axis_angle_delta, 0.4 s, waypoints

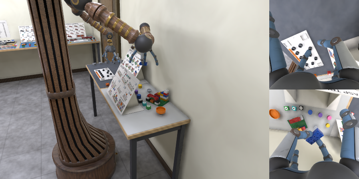R 566 -99 309, -1 0 -100, 60 80 0, 24, tips 0 -21 177, 115 0 177, -1 23 177, -115 0 177. L 483 622 118, 0 0 -100, 92 38 0, 40, tips 0 30 179, 146 0 157, 0 -30 178, -146 0 157. Base. Camera -114 -1546 864, 34 82 -45, 92 -38 0

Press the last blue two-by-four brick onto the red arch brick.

right position: 1.0 -9.0 -10.7; rotation: -0.01 -0.04 -1.00 16.0; gripper: 0.9; thumb: 0.0 2.8 -2.0; index: 0.0 0.0 0.0; middle: 0.0 -4.2 -3.1
left position: 0.0 0.0 0.1; gripper: 4.1; thumb: 0.0 0.0 0.0; index: -0.1 0.0 0.0; middle: 0.0 0.0 0.0; ring: 0.0 0.0 0.1
base: 0.0 0.0 0.0
